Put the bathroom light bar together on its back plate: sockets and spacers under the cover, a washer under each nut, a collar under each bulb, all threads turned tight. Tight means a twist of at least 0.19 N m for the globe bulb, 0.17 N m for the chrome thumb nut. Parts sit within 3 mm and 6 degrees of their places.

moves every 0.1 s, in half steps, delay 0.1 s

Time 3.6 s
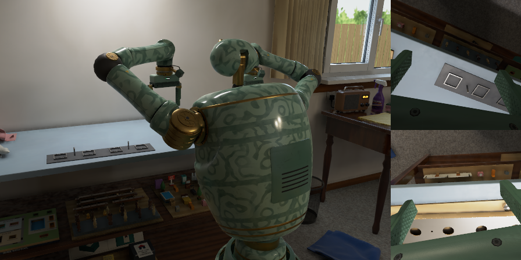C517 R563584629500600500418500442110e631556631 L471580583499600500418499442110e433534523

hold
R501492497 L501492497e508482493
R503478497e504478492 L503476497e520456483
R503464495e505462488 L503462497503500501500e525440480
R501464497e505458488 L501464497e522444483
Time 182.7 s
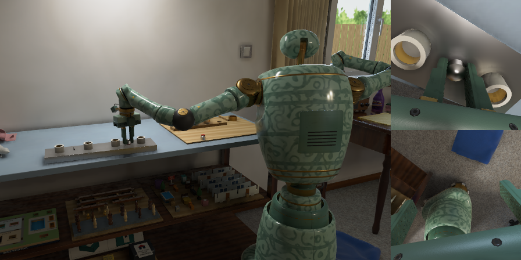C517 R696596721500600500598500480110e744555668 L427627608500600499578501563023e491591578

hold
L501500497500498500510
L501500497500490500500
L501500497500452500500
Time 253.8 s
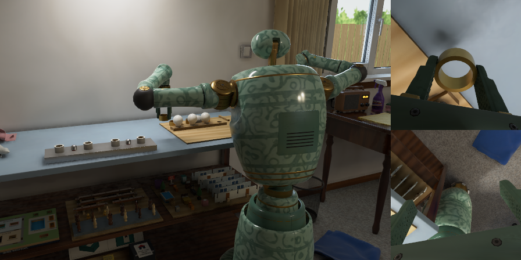C517 R649596726500600500600500495110e705555681 L463609649500600501408500538048e453572576

L435506384498478501500e549526403
Re498500501 L435512386498482501500e555506407
L439520393498488501500e556496418
L456528419e543502445
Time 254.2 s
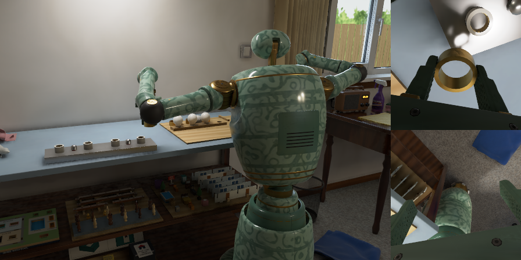C517 R649596726500600500600500495110e705555681 L449610625500600501403500523048e464579555

L473532448499498503500e528514470
L487524477e515516487
L495510491e505508496
L499506496e501506502
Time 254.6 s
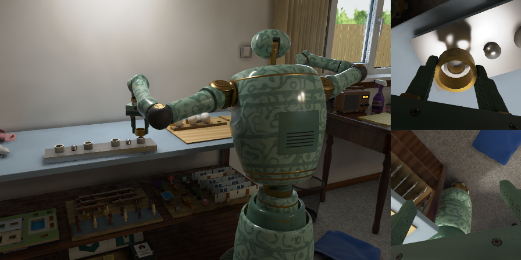C517 R649596726500600500600500495110e705555681 L441617610500600500402500519048e471581547

hold
L500502500
hold
hold
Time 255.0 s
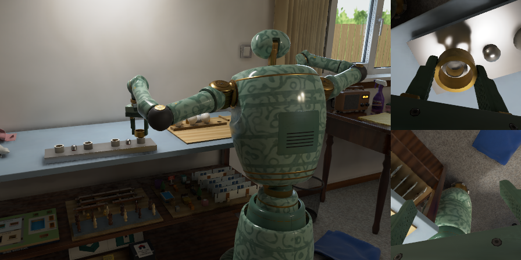C517 R649596726500600500600500495110e705555682 L440618610500600500402500519048e471582547

hold
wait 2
L501500502
L500502508
L501502510
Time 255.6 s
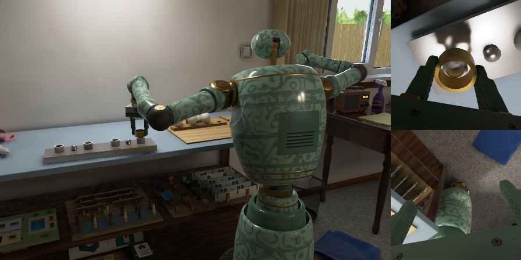C517 R649596726500600500600500495110e705555681 L440618610500600500402500519048e471582547

L501502510
L500504508501500497500
L500506508
L500508508
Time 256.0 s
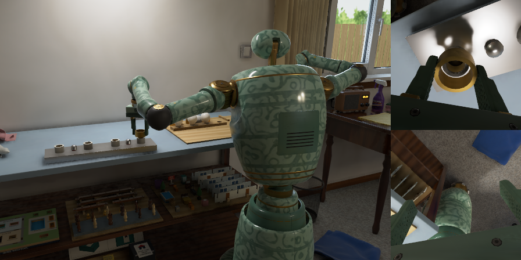C517 R649596726500600500600500495110e705555681 L440619612500600500402500519048e470581549

L501510504
L500510500
L499510498
L500510500
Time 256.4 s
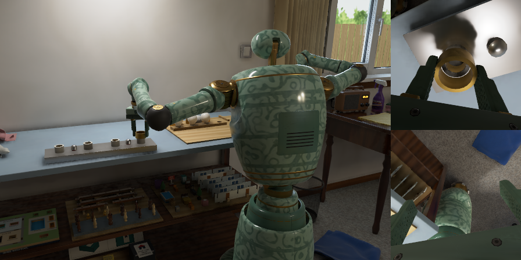C517 R649596726500600500600500495110e705555681 L440621614501600500402501519048e469582549

L502510499
L502510499
L500510500
L499510498e503512501
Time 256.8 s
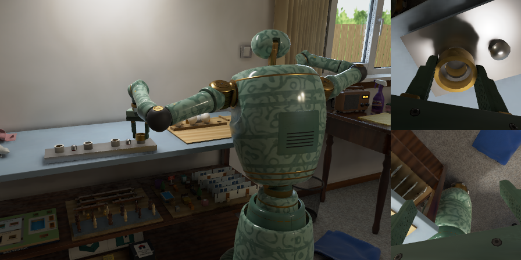C517 R649596726500600500600500495110e705555681 L441623614501600500402501519048e470583549

L499512498
L500510500
L502510499
L502508499
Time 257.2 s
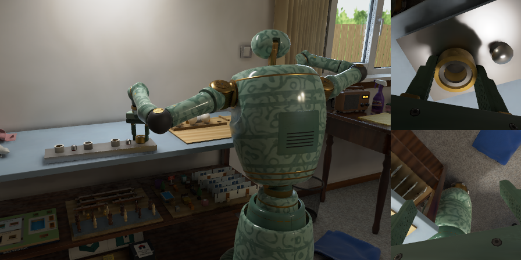C517 R649596726500600500600500495110e705555681 L440626614501600500402501519048e470585549

L500504500
hold
hold
L499500498500500500514
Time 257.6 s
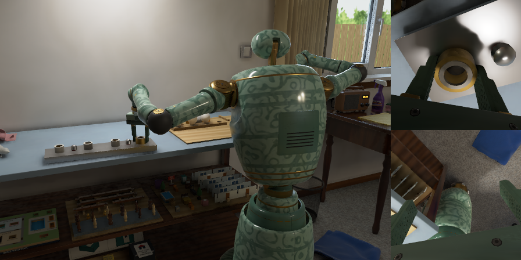C517 R649596726500600500600500495110e705555681 L441627614501600500402501519048e470586549

hold
hold
hold
L502484499
L503464501
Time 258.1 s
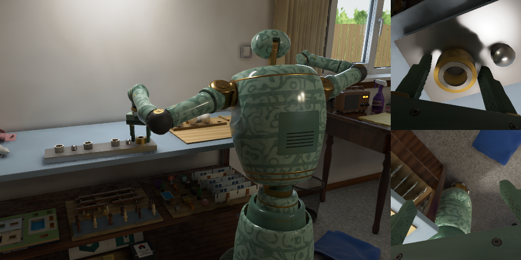C517 R649596726500600500600500495110e705555681 L440627613501600500402501519062e471586549

L504436507e485470507
Re497496499 L510418518500502500500e478458515
L526428544500504500500e469456528
L542454573500506500500e460462548
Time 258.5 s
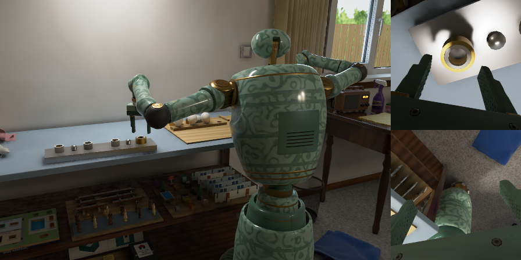C517 R649596726500600500600500495110e705554681 L441615615500600501402500520062e468579550

L553478595500506500500e452468569
L559494603499506498507e451474584
L562498606499508498500e453476592
L564498606500508500500
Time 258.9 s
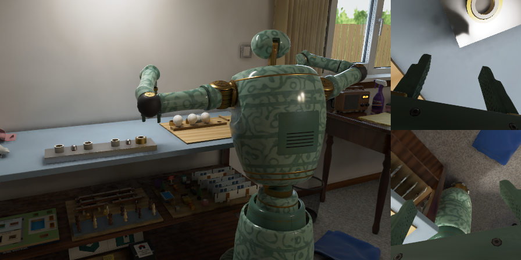C517 R649596726500600500600500495110e705554681 L452609634500600500403500524069e458572564

L566498609502508499500
L566500609502508499500
L565500608502508499500
L564498606502508499500e495474619
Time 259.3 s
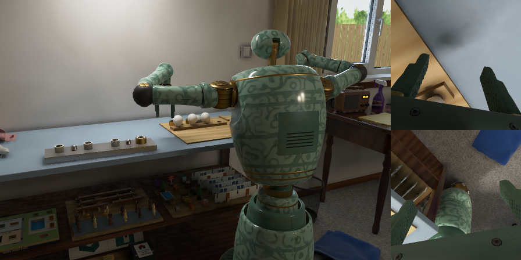C517 R649596726500600500600500495110e705555681 L464609655501600500404501529069e450567588

L567498607502508499500e507474622
L567498607503508501500
L568500604502508499500
L569500606502508499500
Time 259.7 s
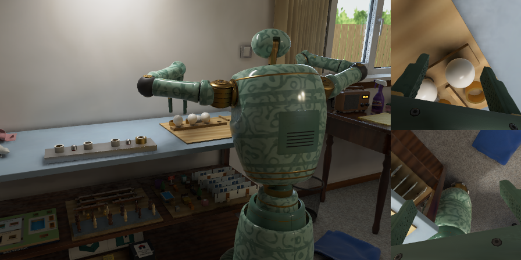C517 R649596726500600500600500495110e705554681 L478609677501600500406501535069e451562614

L570498604503508501500
L570498604503508501500
L570498604502508499500
L570500604502508499500
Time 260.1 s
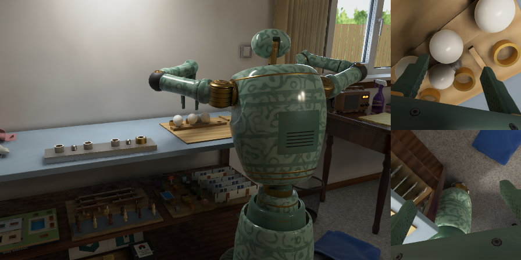C517 R649596726500600500600500495110e705554681 L495609703500600499409500541069e461560639

L570502602503506501500
L565510595503506501500
L550538574
L536566554504504501500
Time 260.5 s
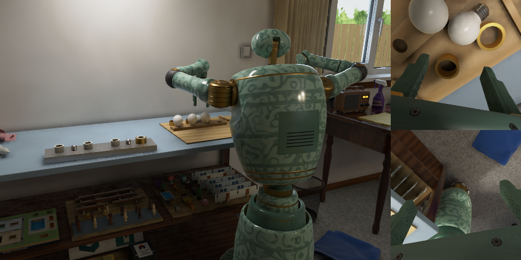C517 R649596726500600500600500495110e705554681 L509609722500600499411501545069e479561660

L515570529
L504556511
L497532503
L498514501
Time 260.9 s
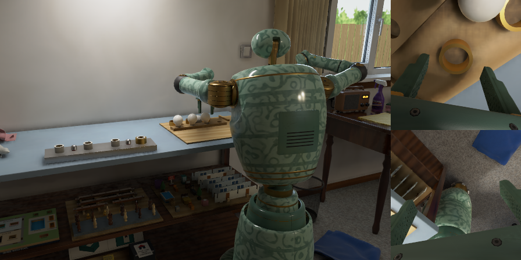C517 R649596726500600500600500495110e705554681 L516623732500600500412500548069e486569665

L498504501
hold
hold
hold
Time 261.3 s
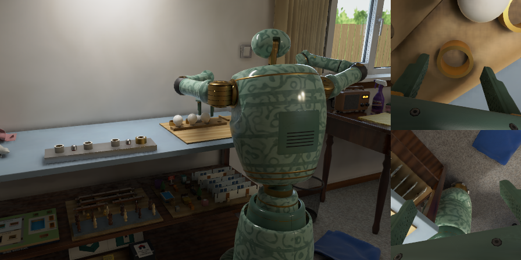C517 R649596726500600500600500495110e705554681 L516625732500600500412500548069e486570665

Re499510503 L499510498e495512504
L499522498
L499528498498500501500
L499524498
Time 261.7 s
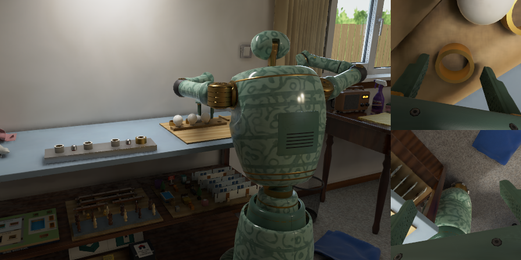C517 R649596726500600500600500495110e705555682 L515628732500600500412500547069e485573666

L501520497
L500512500
hold
hold
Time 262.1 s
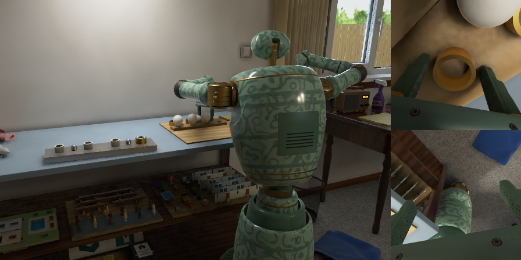C517 R649596726500600500600500495110e705555682 L515632732500600500412500548069e486575666

L501498497500500500460
L499498498500500500460
L500498500500500500460
L500498500500500500490
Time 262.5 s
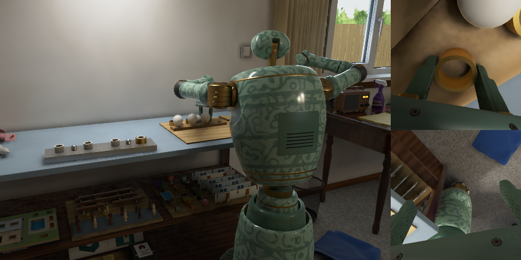C517 R649596726500600500600500495110e705555682 L515632732500600500412500548049e486575666

L501498497500500500490
L499498498500500500490
hold
hold
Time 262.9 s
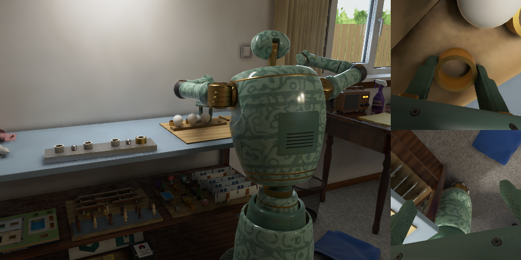C517 R649596726500600500600500495110e705555682 L515632732500600499412500548049e486575666

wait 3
L501482497
L499462496
L493428490500498500500
L485406478499496498500
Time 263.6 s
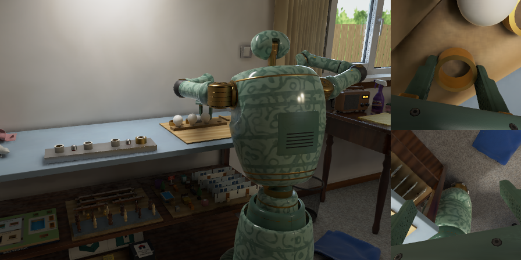C517 R649596726500600500600500495110e705555682 L515628732500600500412500548049e485573666

L467404454500496500500
L447418431500494500500
L431448413500492500500
L423478400497492499500
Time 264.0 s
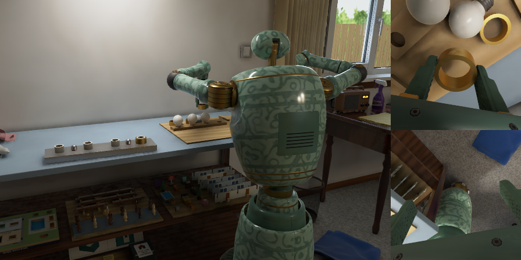C517 R649596726500600500600500495110e705555682 L510612725500600501411499545049e476562658

L422496397497492499500
L422498397498492501500
L421498395498492501500
L419500395498492501500
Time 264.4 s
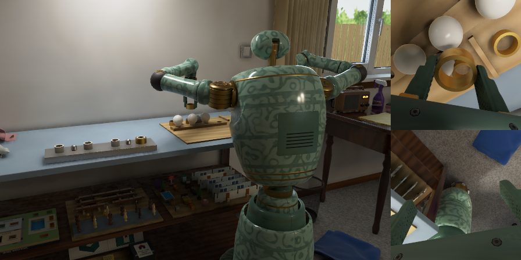C517 R649596726500600500600500495110e705555682 L492607702500600501408500539049e459561637

L420502397497492499500
L419500395497492499500
L421500395498492501500
L419500395498492501500
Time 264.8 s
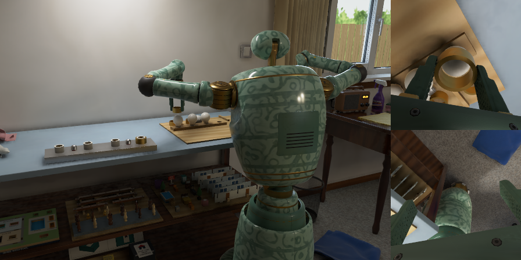C517 R649596726500600500600500495110e705555682 L475607680501600501406500533049e451563612

L419500395498492501500
L419500395498492501500
L420500397498492501500
L420500397498492501500
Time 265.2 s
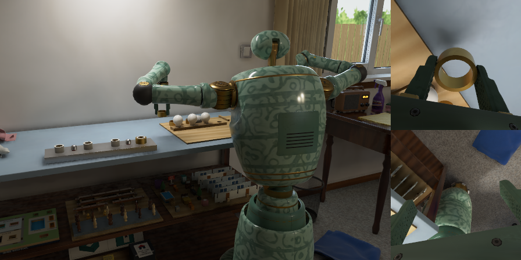C517 R649596726500600500600500495110e705555682 L458607658501600501404500528049e451567587

L419500395501492502500e527524412
L419500395501492502500e531526423
L419500395498490501500e531524432
L420500397498490501500
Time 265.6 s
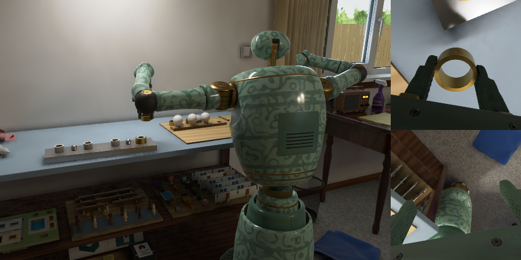C517 R649596726500600500600500495110e705555682 L441607636501600501402500522049e457573568

L419502395498492501500
L420506397499494503500e529498453
L423518402501494502500
L432530410
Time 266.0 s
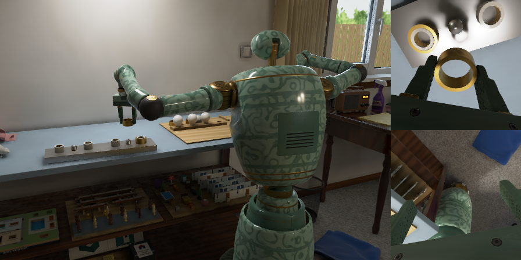C517 R649596726500600500600500495110e705555682 L424607614501600501401501516049e463574557

L453540437
L475542468
L490530488
L496514495
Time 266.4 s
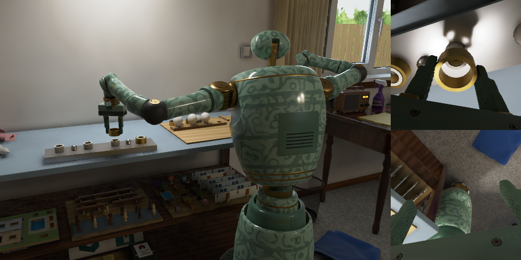C517 R649596726500600500600500495110e705555682 L414615601501600501401501515049e465578553

L499506498
hold
L500502500
hold
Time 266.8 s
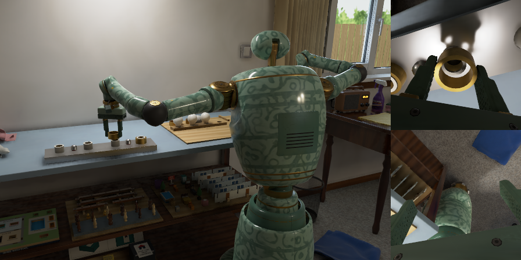C517 R649596726500600500600500495110e705555682 L413618601500600501401500515049e466579553

hold
L501498497
hold
L503502503498500501500
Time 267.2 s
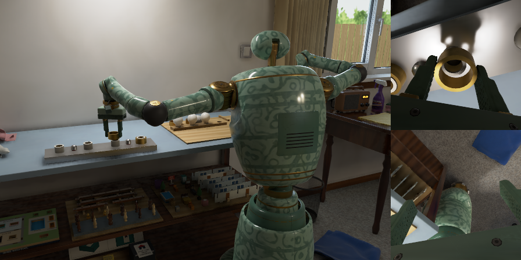C517 R649596726500600500600500495110e705555682 L413618600500600501401500514049e466579553

L504504507
L504506507497500499500
L504508505
L503510501497500499500e497510505
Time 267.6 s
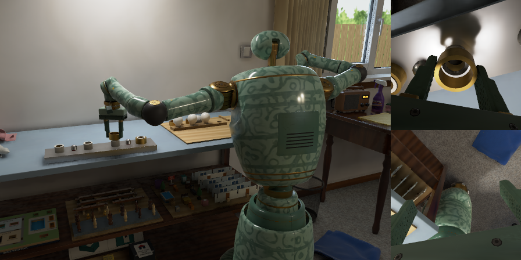C517 R649596726500600500600500495110e705555682 L414619602500600499401501515049e465579553

L500510500e497510505
L500510500
L500510500
L502510499
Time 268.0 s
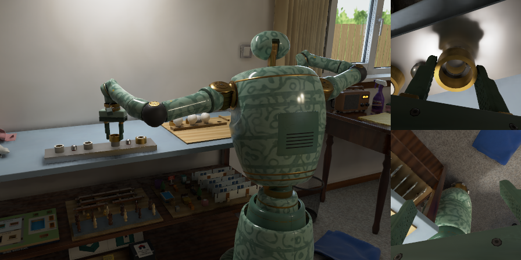C517 R649596726500600500600500495110e705555682 L414621602501600498401501515049e465580554

L500510500
L500510500
L499510498
L501510497
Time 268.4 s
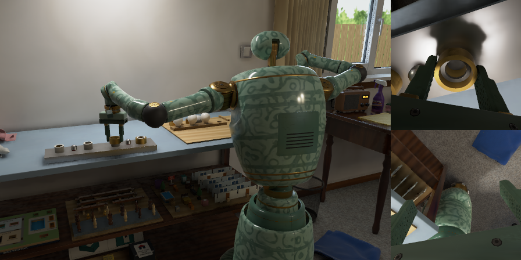C517 R649596726500600500600500495110e705555682 L414624602501600498401501515049e465581554

L501510497
L500510500
L500510500
L500508500
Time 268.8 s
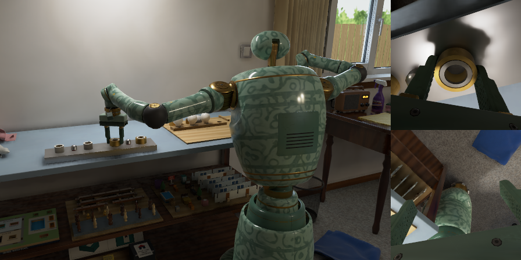C517 R649596726500600500600500495110e705555682 L414626602501600498401501515049e466581554

L500500500500500500500
hold
hold
hold
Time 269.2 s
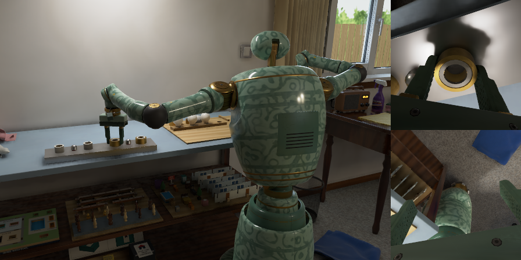C517 R649596726500600500600500495110e705555682 L414626602501600498401501515049e466581553

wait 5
L500500500
hold
L500500500
L500500500
hold
L500500500
L502502499
L501504497
hold
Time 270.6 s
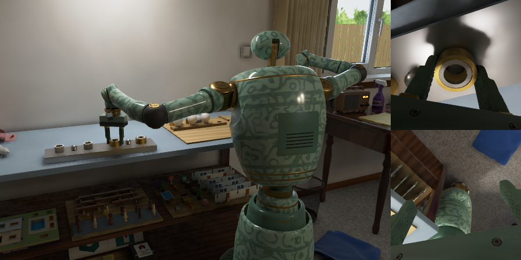C517 R649596726500600500600500495110e705555682 L414627602501600498401501515049e466582554

hold
L500502500
hold
L500502500500500500512
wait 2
